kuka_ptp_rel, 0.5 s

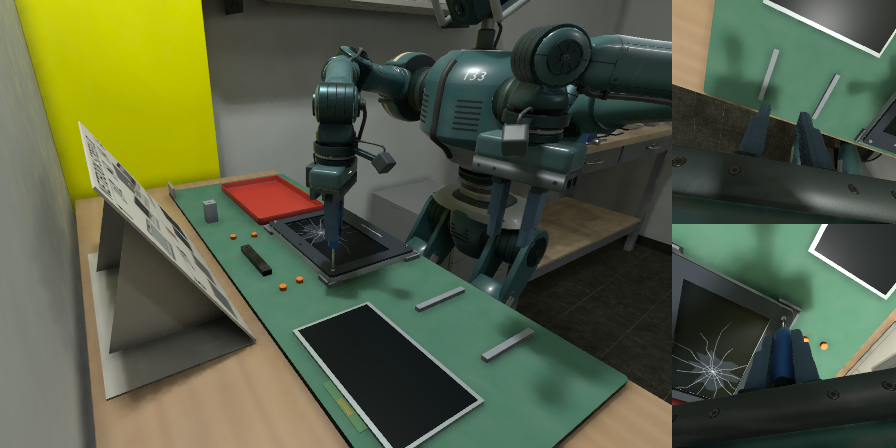R joints 102 -20 -113 40 -63 82 105, 513 134 109, 1 0 -100, 76 65 0, 17. L joints 131 74 -121 108 -77 95 -139, 398 379 181, 0 0 -100, 15 -99 0, 30. Torso joints 383. Base. Camera 834 639 392, -49 -77 -41, -84 53 2

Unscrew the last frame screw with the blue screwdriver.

R: PTP_REL {A1 -2.20, A2 0.08, A3 3.06, A4 -0.74, A5 -4.22, A6 1.09, A7 -44.03}
R: GRIP(0.0)
L: PTP_REL {A1 -0.07, A2 -0.11, A3 -0.01, A4 -0.17, A5 0.04, A6 -0.04, A7 -0.08}
